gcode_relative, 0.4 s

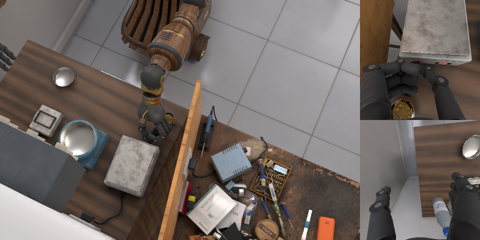R 698 -238 922, 0 0 -100, 0 100 0, 126, tips 0 -75 145, 23 74 147, 0 74 147, -23 74 147. L 709 350 792, 62 19 -77, 13 -98 -13, 0, tips 0 -1 144, 23 -11 108, 0 -11 108, -23 -11 108. Camera 1040 698 2329, -27 -18 -95, -43 90 -5

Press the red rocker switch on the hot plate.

T1 G91 G1 X-0.1 Y2.5 Z-0.2 A0.0 B0.0 C0.1 S126.1
T2 G91 G1 X-50.0 Y-8.2 Z35.0 A0.0 B0.0 C0.1 S0.0
